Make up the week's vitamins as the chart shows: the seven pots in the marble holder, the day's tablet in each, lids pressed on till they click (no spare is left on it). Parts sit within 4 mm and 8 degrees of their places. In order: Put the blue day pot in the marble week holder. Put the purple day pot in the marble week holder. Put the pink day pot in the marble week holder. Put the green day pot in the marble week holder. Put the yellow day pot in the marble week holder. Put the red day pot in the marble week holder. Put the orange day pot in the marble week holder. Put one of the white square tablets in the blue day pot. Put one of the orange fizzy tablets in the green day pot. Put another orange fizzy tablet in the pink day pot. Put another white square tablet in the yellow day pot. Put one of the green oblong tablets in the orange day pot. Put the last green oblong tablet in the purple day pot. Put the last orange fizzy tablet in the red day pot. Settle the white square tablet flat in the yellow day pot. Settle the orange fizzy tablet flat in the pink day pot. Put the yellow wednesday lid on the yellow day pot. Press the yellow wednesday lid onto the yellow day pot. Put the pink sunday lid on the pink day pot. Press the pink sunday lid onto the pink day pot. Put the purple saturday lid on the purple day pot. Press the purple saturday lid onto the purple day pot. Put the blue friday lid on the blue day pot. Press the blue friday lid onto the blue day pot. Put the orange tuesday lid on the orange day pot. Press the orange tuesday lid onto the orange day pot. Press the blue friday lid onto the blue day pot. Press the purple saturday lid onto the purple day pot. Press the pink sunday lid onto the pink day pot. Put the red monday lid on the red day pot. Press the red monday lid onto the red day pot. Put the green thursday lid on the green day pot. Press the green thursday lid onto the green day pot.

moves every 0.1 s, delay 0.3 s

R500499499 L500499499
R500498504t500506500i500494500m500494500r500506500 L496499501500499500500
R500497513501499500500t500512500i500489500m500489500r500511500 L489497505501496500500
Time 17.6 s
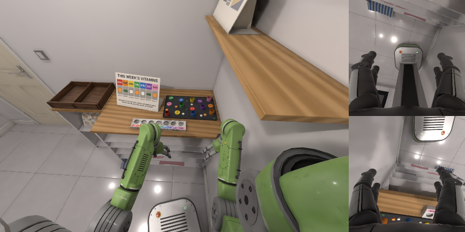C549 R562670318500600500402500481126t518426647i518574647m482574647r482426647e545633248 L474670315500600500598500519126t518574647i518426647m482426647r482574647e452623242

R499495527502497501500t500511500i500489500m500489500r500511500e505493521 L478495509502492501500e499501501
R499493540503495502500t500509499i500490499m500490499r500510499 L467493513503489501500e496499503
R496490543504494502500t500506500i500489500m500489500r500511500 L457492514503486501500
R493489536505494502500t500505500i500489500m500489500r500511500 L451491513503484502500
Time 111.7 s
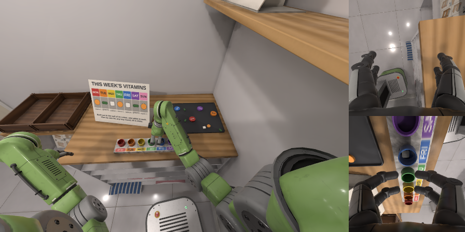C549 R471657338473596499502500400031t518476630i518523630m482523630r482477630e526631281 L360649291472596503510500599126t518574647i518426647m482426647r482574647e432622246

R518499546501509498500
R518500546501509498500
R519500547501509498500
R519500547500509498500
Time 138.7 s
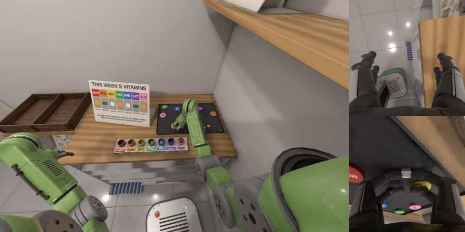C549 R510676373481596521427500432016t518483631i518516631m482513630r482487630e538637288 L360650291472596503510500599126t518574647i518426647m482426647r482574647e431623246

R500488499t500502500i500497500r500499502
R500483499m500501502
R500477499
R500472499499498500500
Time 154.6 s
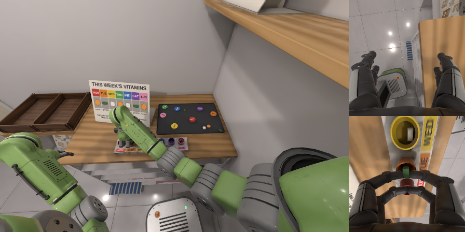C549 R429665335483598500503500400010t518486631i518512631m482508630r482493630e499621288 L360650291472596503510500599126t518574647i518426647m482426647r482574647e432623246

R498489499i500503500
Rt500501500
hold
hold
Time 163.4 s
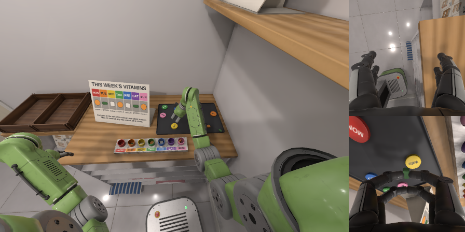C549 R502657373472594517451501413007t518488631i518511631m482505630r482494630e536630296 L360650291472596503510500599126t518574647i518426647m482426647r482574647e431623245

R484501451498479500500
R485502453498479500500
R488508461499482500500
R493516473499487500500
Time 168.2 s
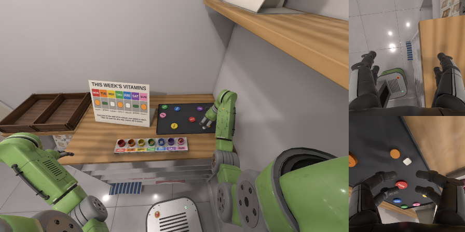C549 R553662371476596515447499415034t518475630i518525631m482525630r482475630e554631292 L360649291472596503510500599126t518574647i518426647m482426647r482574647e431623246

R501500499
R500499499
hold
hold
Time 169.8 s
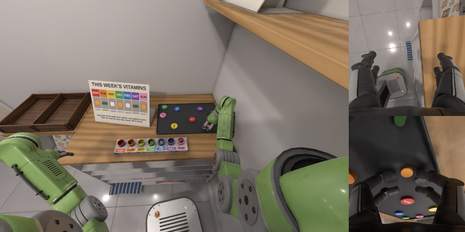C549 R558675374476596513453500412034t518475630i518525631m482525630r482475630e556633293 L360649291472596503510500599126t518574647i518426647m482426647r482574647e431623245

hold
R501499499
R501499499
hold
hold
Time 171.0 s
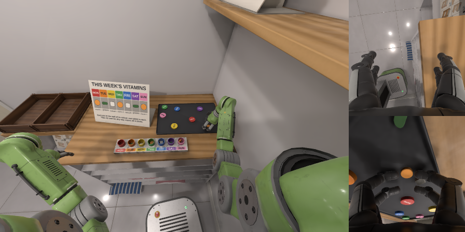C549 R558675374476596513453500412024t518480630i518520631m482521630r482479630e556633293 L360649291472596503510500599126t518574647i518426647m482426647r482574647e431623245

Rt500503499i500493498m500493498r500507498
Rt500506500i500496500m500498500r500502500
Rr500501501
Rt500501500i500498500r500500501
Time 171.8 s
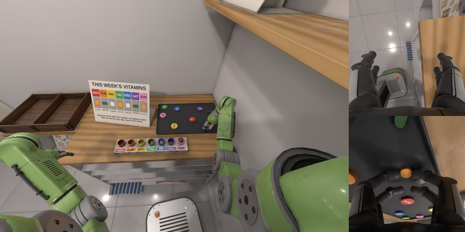C549 R558675374476596513453500412019t518481631i518516631m482515630r482486630e556633293 L360650291472596503510500599126t518574647i518426647m482426647r482574647e431623246

R501487499t500506498i500492497m500497499r500503499
R500481499
R499475499t500508497i500490496m500496499r500503499
R499470499t500507498i500491496m500498500r500502500
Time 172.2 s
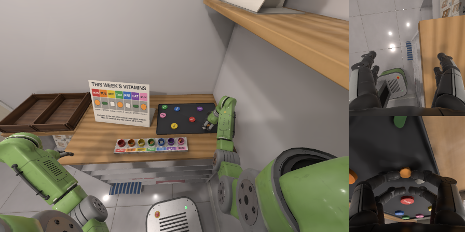C549 R558675374476596513453500412019t518480630i518515630m482510628r482490628e556633293 L360650291472596503510500599126t518574647i518426647m482426647r482574647e431623246

R491471500t500505498i500492497m500500501r500500501
R477477501500499500500t500504498i500493497m500503501r500498501
R462485502500498500500t500503498i500494497m500503501r500497501
R451492503i500495497m500503501r500497501
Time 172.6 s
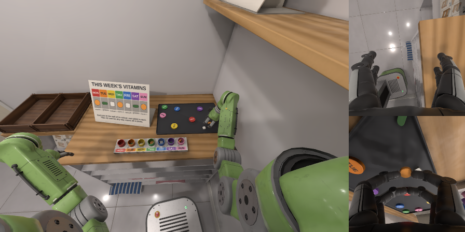C549 R558664374476596513453500412018t518481631i518516631m482507627r482493627e557630294 L360649291472596503510500599126t518574647i518426647m482426647r482574647e431623245

R446498502i500496498m500503501r500497501
R444499500500499500500m500502501r500498501
R444499499500498500500t500502499i500497499m500502501
R444499497500498501500r500499501
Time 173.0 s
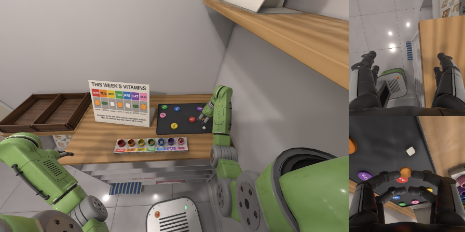C549 R544658375476596513454500411018t518481631i518515631m482510629r482490629e551628296 L360649291472596503510500599126t518574647i518426647m482426647r482574647e431623246

R444499496
R445499494500499501500
R445499492500498501500i500496498
R445499490
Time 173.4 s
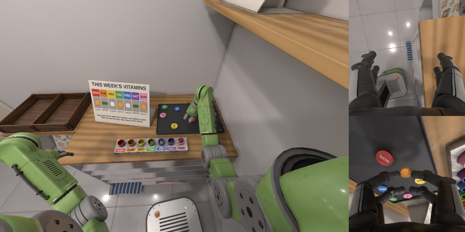C549 R520658375476596512456500410018t518481631i518516631m482512630r482489630e542628297 L360650291472596503510500599126t518574647i518426647m482426647r482574647e431623245

R446499489501499500500
R446499487501498500500t500503499m500499500
R446499485r500501499
R447499483500499501500
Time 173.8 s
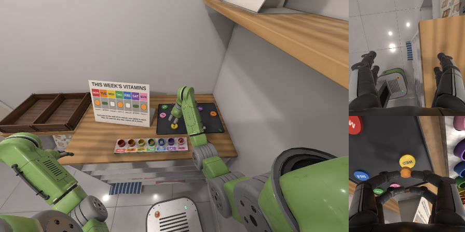C549 R496658372475596511457500409018t518481631i518515631m482512630r482488630e532628297 L360650291472596503510500599126t518574647i518426647m482426647r482574647e431623245

R448499482500499501500
R449499480500498501500
R449499478
R450499477500499501500r500499500
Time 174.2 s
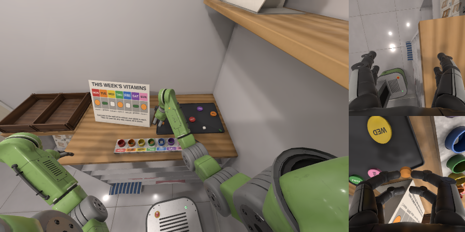C549 R473658367476596511459500409018t518481632i518515631m482512630r482489630e522627296 L360650291472596503510500599126t518574647i518426647m482426647r482574647e432623245

R450498476501499501500
R451499474500498501500m500501500
R452499472
R453499471500499501500
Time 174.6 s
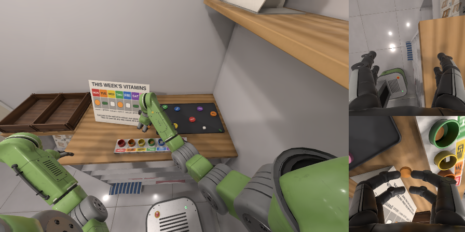C549 R451658358475596511461500408018t518481632i518515631m482511630r482489629e511625295 L360650291472596503510500599126t518574647i518426647m482426647r482574647e432623245

R454499470501499501500t500503498m500499500r500501500
R457500471501498501500
R465505475i500495498
R477514483
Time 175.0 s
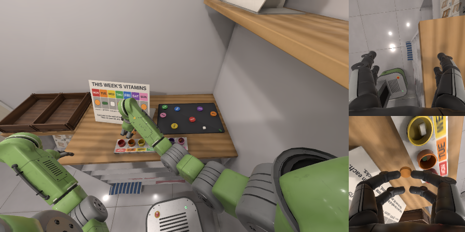C549 R430658347475596510463500407018t518481632i518515631m482512630r482488629e501621291 L360650291472596503510500599126t518574647i518426647m482426647r482574647e432623245

R489516490i500496498
R497511496
R501504499m500501500
R502502500r500499501
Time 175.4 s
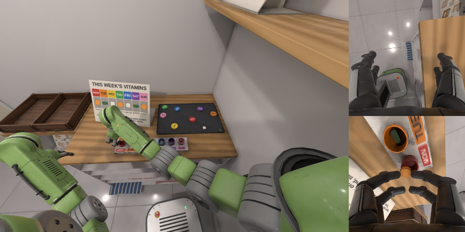C549 R415661337475596510464501407018t518481631i518515631m482511630r482489629e493618288 L360650291472596503510500599126t518574647i518426647m482426647r482574647e432623246

hold
hold
hold
hold
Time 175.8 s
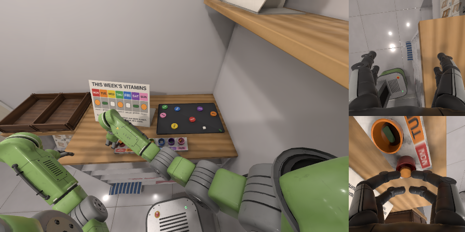C549 R413664336474596510464500407018t518481631i518516631m482512630r482489629e492618287 L360650291472596503510500599126t518574647i518426647m482426647r482574647e432623245

hold
hold
R502499499
R503499499
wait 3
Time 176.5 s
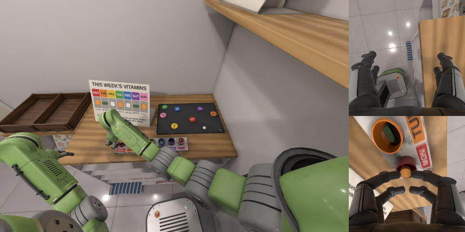C549 R413664336474596510464500407018t518481631i518516631m482512630r482488630e493619287 L360650291472596503510500599126t518574647i518426647m482426647r482574647e432623246

Rt500501499i500498499
Rt500499500i500499500
Ri500501500m500501500r500499500
R500498499t500498500i500502500m500502500r500498500
R499493500499500498500t500497500i500505500m500506500r500493500
R497488501498500496500t500493500i500509499m500511500r500488500
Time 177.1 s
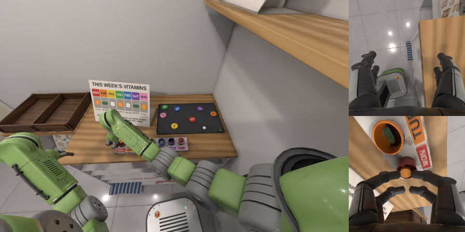C549 R414664336474596510464500407019t518481631i518515631m482512630r482488630e493619287 L360650291472596503510500599126t518574647i518426647m482426647r482574647e432623246

R496485501498499495500t500496499m500510500
R497486501498499495500m500507501
R499490500499500496500i500502500
R500495499
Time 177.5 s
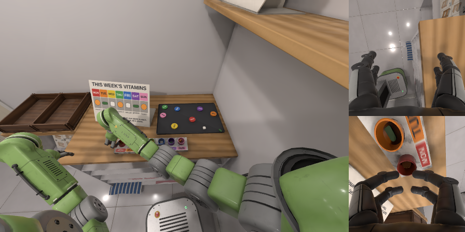C549 R413662337477597509464500407027t518477631i518520631m482517630r482482630e490615288 L360650291472596503510500599126t518574647i518426647m482426647r482574647e432623246

hold
hold
hold
Rt500499502i500502502m500502502r500498502
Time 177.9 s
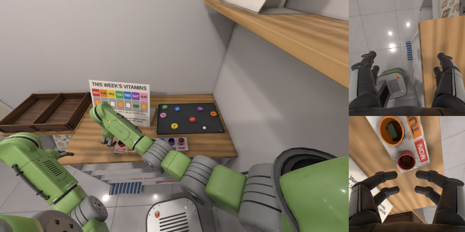C549 R412658337482598507465500406034t518475630i518525630m482524630r482476630e487609290 L360650291472596503510500599126t518574647i518426647m482426647r482574647e432623245

Rt500489511i500512511m500513511r500488511
Rt500472517i500530517m500530517r500470517
Rt500461514i500537514m500538514r500462514
Rt500465505i500532506m500532506r500468506
Rt500478499i500522499m500522499r500478499
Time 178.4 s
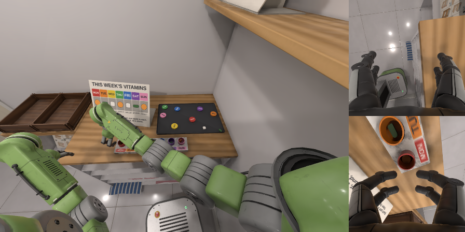C549 R412658337482598507465500406040t518472634i518528634m482528634r482472634e487609290 L360650291472596503510500599126t518574647i518426647m482426647r482574647e432623246

hold
Ri500505499m500505499r500495499
Rr500498500
R503498498
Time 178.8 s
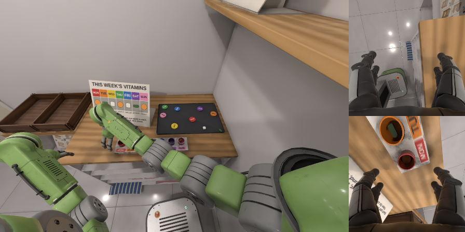C549 R412658337482598507465500406118t518432648i518566648m482566648r482434648e487609290 L360650291472596503510500599126t518574647i518426647m482426647r482574647e432623246

R507495491499502500500
R512492482499503500500
R518494473500505499500
R521498468500506499500
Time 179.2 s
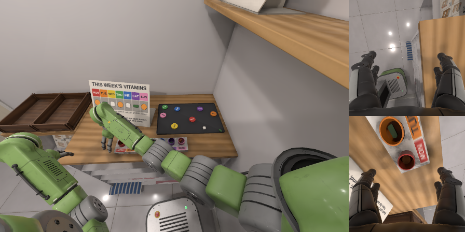C549 R412658337482598507465500406126t518426646i518574647m482574647r482426646e487609290 L360650291472596503510500599126t518574647i518426647m482426647r482574647e432623246

R519504470499506499500
R516509477499505499500
R509516487499504499500
R504520495499503499500
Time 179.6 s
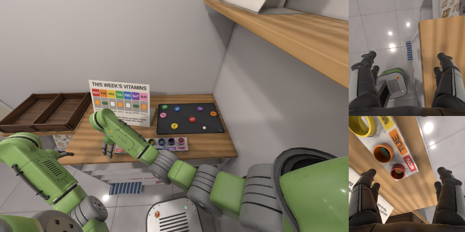C549 R419656326483598508458500409126t518426646i518574647m482574647r482426647e492618283 L360650291472596503510500599126t518574647i518426647m482426647r482574647e432622246

R501519499
R501514499
R501510498
R502507499
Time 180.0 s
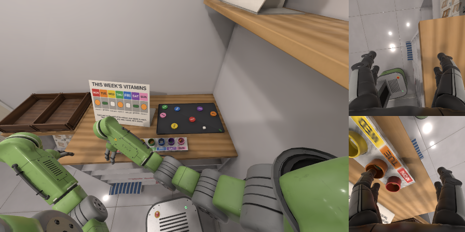C549 R422663321484598508453500412126t518426646i518574647m482574647r482426647e496624279 L360650291472596503510500599126t518574647i518426647m482426647r482574647e432623246

R502504499
R501501499
R500500498
R499500498
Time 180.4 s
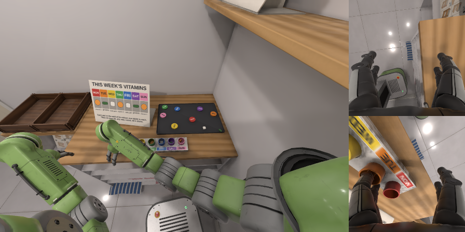C549 R422667321485598508453500412126t518426646i518574647m482574647r482426647e497625279 L360650291472596503510500599126t518574647i518426647m482426647r482574647e432623246

hold
R500498499
R501492499t500502501
R501484499
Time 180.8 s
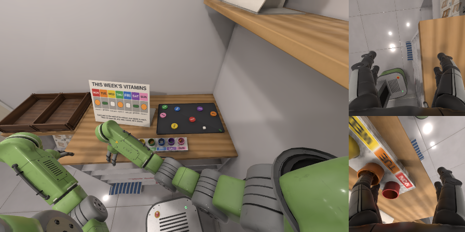C549 R422668321485599508453500412126t518425646i518574647m482574647r482426647e496625279 L360650291472596503510500599126t518574647i518426647m482426647r482574647e432623246

R501476499
R501473499t500499500
R501481499t500499500
hold
